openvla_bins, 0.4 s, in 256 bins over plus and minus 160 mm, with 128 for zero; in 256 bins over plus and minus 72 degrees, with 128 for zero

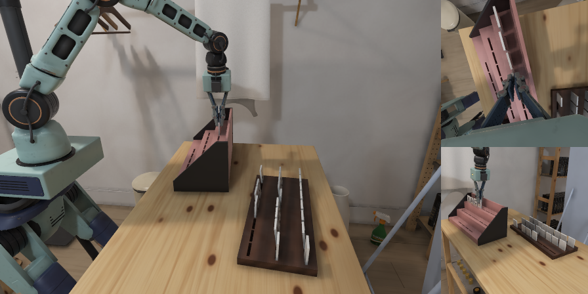R -4 -99 1042, 5 86 51, 100 0 -9, 4. Base. Camera 482, -3 -92 -38

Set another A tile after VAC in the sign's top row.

128 134 131 128 128 128 0 128 128 128
